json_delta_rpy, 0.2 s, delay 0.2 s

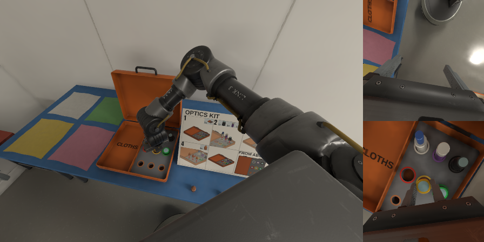R 508 -73 59, 35 1 -94, 5 -100 0, 35. L 361 340 345, 0 0 -100, -87 50 0, 110. Base. Head -26 49. Camera 121 -34 680, 59 -29 -75, -43 -90 0

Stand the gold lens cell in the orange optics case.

{"right": {"position": {"x": 0.6, "y": 0.9, "z": -3.6}, "grip": 0.27}}
